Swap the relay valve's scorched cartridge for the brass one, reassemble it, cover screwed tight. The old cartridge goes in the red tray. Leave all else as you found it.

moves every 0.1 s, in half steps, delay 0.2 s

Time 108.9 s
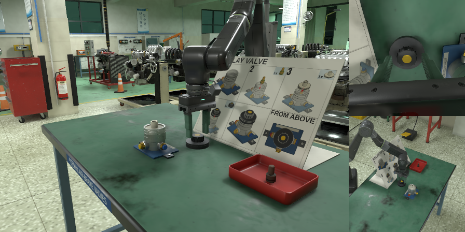C515 R517571452500600500418500443056e568456506

hold
R502500501499500502460
R502500501499500502460
R502498501500500500460
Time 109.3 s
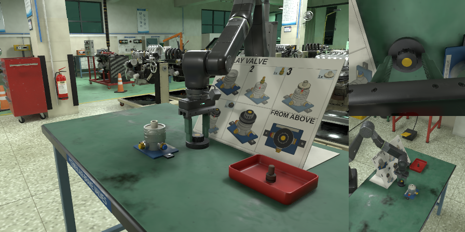C515 R517573452500600500418500443056e567457505

R499498502500500500460
R499498502500500500490
R502498501500500500490
R502498501500500500490
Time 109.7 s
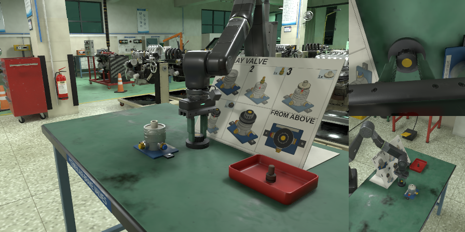C515 R517574452499600500418499443037e567457505

hold
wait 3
R499474502500490500500
R497452501500480500500
R492440500500472500500
